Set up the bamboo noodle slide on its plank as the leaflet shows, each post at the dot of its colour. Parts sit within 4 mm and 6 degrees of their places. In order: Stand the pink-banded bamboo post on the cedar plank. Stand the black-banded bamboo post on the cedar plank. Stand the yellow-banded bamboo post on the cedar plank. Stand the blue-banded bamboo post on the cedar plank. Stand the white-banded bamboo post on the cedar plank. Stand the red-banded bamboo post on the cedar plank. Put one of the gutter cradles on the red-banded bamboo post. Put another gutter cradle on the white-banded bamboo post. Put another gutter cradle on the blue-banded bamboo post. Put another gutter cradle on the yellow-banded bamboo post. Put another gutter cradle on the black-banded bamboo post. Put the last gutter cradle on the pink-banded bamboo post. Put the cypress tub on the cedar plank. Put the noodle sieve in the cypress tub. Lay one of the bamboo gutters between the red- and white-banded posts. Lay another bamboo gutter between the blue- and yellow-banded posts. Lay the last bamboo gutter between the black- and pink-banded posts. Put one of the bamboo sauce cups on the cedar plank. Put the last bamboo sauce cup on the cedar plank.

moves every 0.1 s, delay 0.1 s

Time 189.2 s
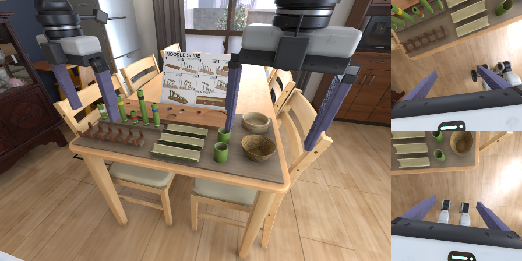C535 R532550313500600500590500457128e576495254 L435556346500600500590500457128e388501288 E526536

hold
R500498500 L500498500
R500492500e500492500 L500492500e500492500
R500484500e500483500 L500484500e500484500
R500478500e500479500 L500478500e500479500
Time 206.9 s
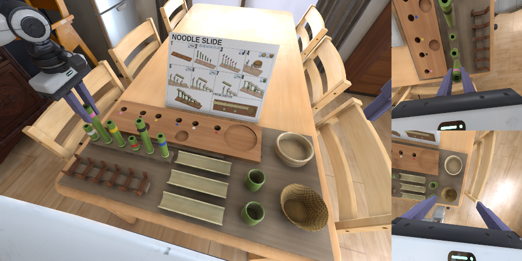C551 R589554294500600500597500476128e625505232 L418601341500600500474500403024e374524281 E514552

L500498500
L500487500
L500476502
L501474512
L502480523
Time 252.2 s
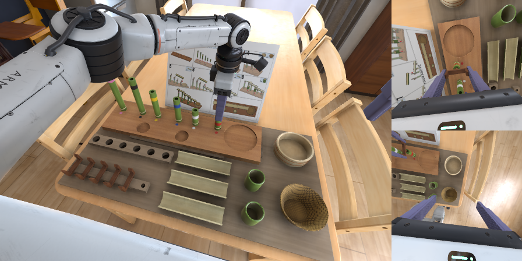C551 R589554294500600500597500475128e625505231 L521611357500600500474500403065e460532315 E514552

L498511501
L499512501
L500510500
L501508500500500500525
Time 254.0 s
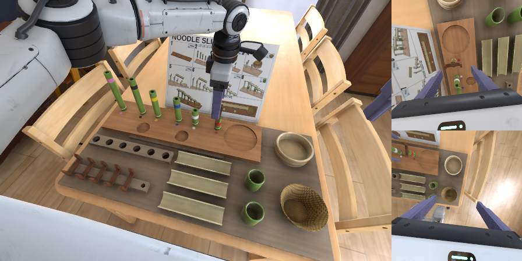C551 R589554294500600500597500475128e625505231 L514600351500600501474501403090e445522316 E514552

L462492466e452486498
L460500466e453490495
L459505466e453495492
L459509467e455499490
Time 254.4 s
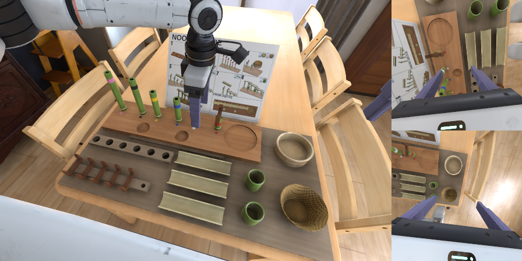C551 R589554294500600500597500476128e625505231 L498597337500600501474501403090e424518314 E514552

L459512468
L459515469
L459517470
L459519472
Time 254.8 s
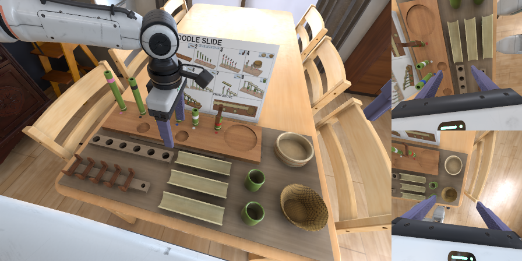C551 R589554294500600500597500475128e625505231 L480602323500600501474501403090e405520308 E514552

L459520473
L460522474e464510477
L460524475
L461527478
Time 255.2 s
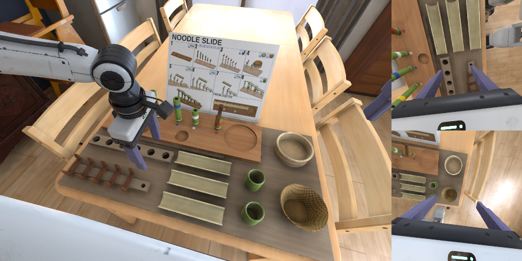C551 R589554294500600500597500476128e625505231 L462611312500600501474501403090e388525297 E514552

L463530480
L470532484
L478533489
L488528495
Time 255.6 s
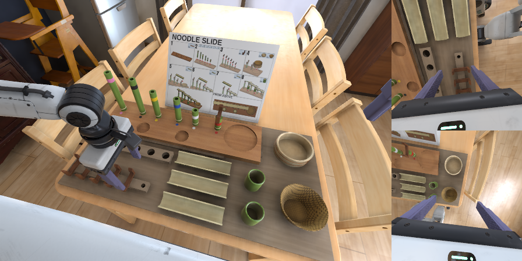C551 R589554294500600500597500475128e625505231 L447625304500600500474500403090e378533287 E514552

L496522499
L500515500
L500510500
L500505500
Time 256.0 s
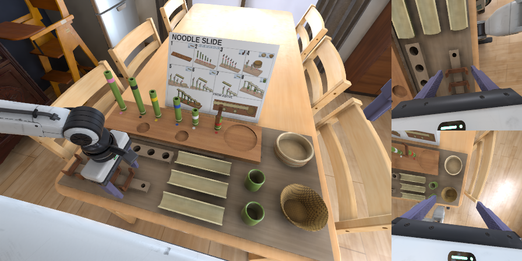C551 R589554294500600500597500475128e625505231 L445634303500600500474500403090e378535288 E514552

hold
hold
L500500500500501500460
L500500500500501500460
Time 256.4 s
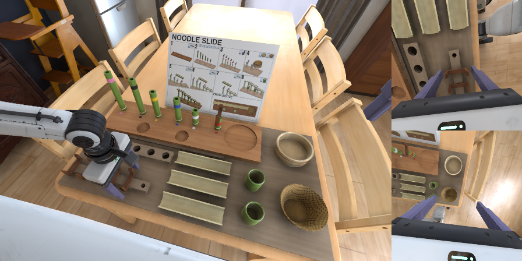C551 R589554294500600500597500476128e625505231 L445634303500600500474500404090e379535288 E514552

L500500500500500500460
hold
L500500500500500500460
L500500500500500500460
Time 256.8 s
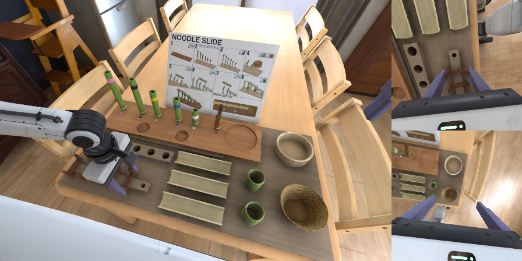C551 R589554294500600500597500476128e625505231 L445634303500600500474500404065e379535288 E514552

L500498500500500500490
L500488500500500500490
L502477502500500500490
L509475510
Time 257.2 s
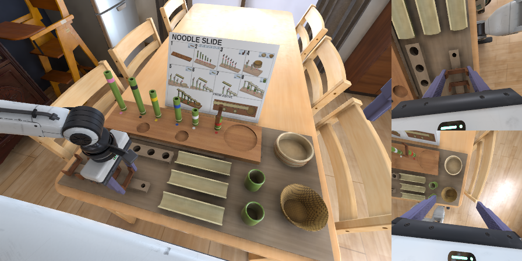C551 R589554294500600500597500476128e625505231 L446629303500600500474500404065e378534287 E514552

L518478520
L526480529
L530481534
L532482536e532488528
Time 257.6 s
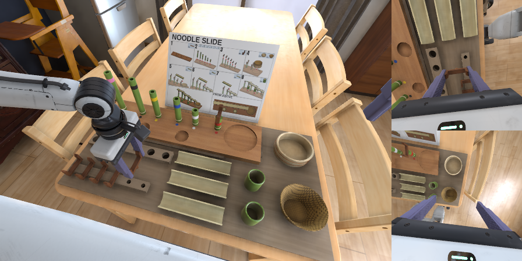C551 R589554294500600500597500475128e625505231 L456620315500600500474499404065e387530297 E514552

L533484537e534488526
L534484537
L533485537
L533485537
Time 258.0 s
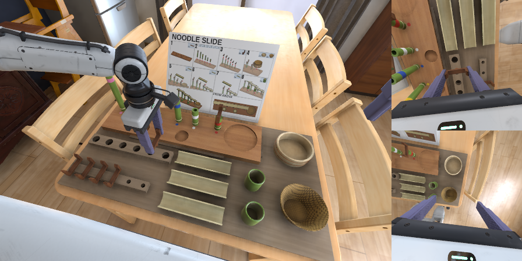C551 R589553294500600500597500475128e625505231 L471613331499600499474499404065e402526308 E514552

L533487537
L533487537e539496515
L533488537e541497513
L533488538e543500511
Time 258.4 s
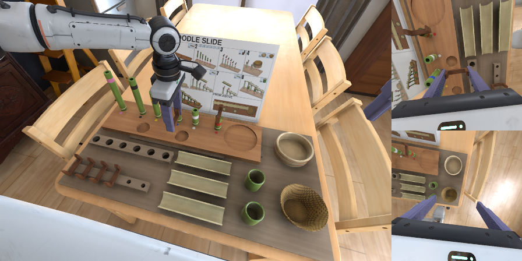C551 R589554294500600500597500476128e625505231 L485607347500600499474499404065e420525314 E514552

L532491537e544501508
L529496533
L523501526
L513508516
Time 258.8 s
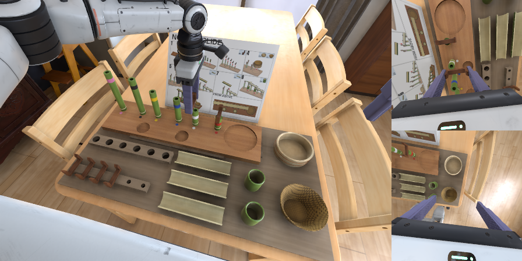C551 R589554294500600500597500475128e625505231 L498605361500600499474499404065e439527317 E514552

L503512506
L499509501
hold
hold
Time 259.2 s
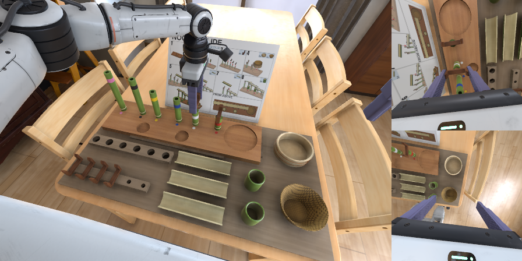C551 R589554294500600500597500476128e625505231 L499608362500600500474500404065e441529317 E514552

L498503501
L496506501
L497509501
L499511500
L500511500
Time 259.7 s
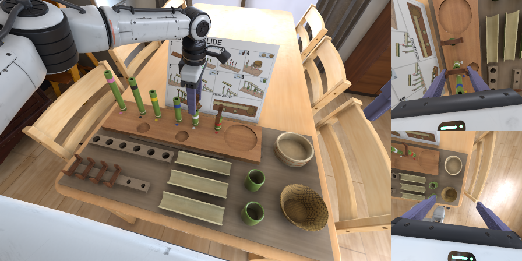C551 R589554294500600500597500475128e625505231 L498611363500600500474500404065e440531317 E514552

L500509500500500500525
L500505500
hold
hold
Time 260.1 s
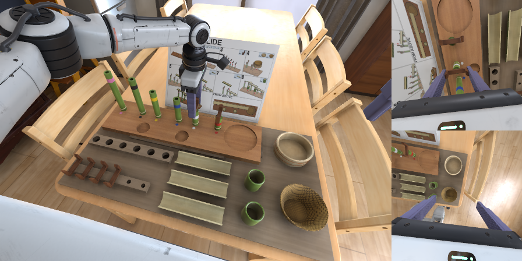C551 R589554294500600500597500475128e625505231 L498614363500600500474500404065e440532317 E514552

hold
hold
hold
hold
L500490500
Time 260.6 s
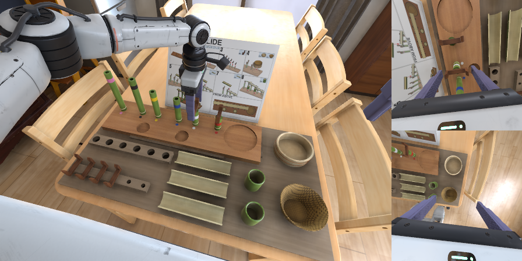C551 R589554294500600500597500475128e625505231 L498614363500600500474500404090e440532317 E514552

L499479499
L497469495e492481499
L492465490e486476498
L485467480
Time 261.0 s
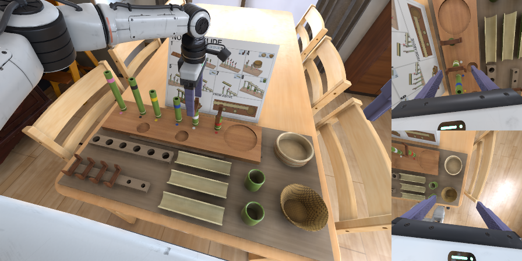C551 R589554294500600500597500475128e625505231 L497604361500600500474500404090e436525317 E514552

L477474470
L472485464
L469494462
L468502462e457495486
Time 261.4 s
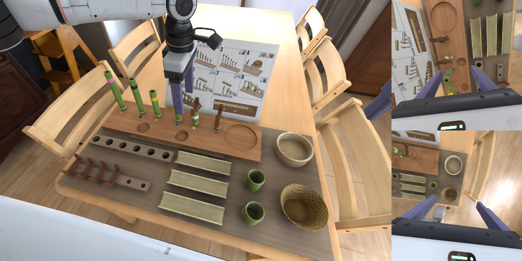C551 R589553294500600500597500476128e625505231 L487594348500600501474501404090e418519313 E514552

L467507462
L467510463
L466513465
L465516467
